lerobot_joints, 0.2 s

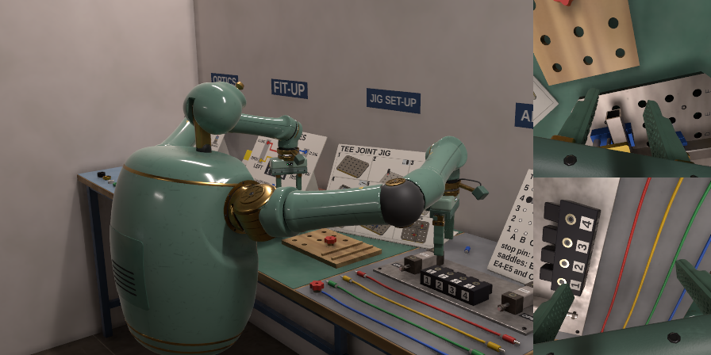R joints 128 69 -109 96 -120 118 -131, 480 -425 172, 0 -1 -100, -89 -45 1, 110. L joints 125 38 -110 99 139 -101 -31, 507 191 156, -1 1 -100, -88 48 1, 49. Torso joints 272. Base. Camera -697 -1320 707, 58 78 -25, 80 -60 -4
{"right_j1.pos": 127.8, "right_j2.pos": 69.0, "right_j3.pos": -108.9, "right_j4.pos": 96.3, "right_j5.pos": -120.1, "right_j6.pos": 118.4, "right_j7.pos": -130.7, "right_grip.pos": 100, "left_j1.pos": 124.5, "left_j2.pos": 38.4, "left_j3.pos": -109.7, "left_j4.pos": 99.2, "left_j5.pos": 139.2, "left_j6.pos": -100.9, "left_j7.pos": -30.6, "left_grip.pos": 44, "t1.pos": 272.2, "forward.pos": 0.0, "left.pos": 0.0, "turn_left.pos": 0.0}

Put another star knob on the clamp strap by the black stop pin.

{"right_j1.pos": 127.8, "right_j2.pos": 69.1, "right_j3.pos": -108.9, "right_j4.pos": 96.3, "right_j5.pos": -120.0, "right_j6.pos": 118.4, "right_j7.pos": -130.7, "right_grip.pos": 100, "left_j1.pos": 125.9, "left_j2.pos": 28.9, "left_j3.pos": -113.0, "left_j4.pos": 93.0, "left_j5.pos": 140.8, "left_j6.pos": -95.2, "left_j7.pos": -9.2, "left_grip.pos": 44, "t1.pos": 272.1, "forward.pos": 0.0, "left.pos": 0.0, "turn_left.pos": 0.0}
